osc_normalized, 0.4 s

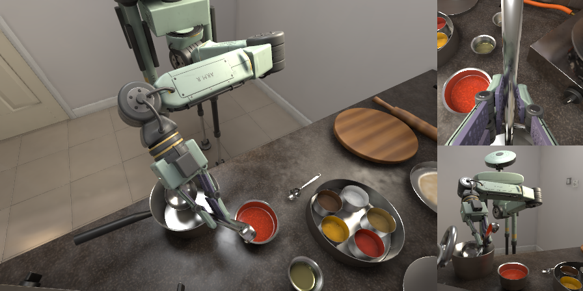R 822 -188 977, 69 20 -69, 30 -95 3, 15. Camera 979 -236 1374, -59 26 -76, 46 89 -5

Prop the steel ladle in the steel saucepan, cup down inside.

[-0.020, 0.000, -0.117, 0.000, 0.000, 0.000, 1.00]
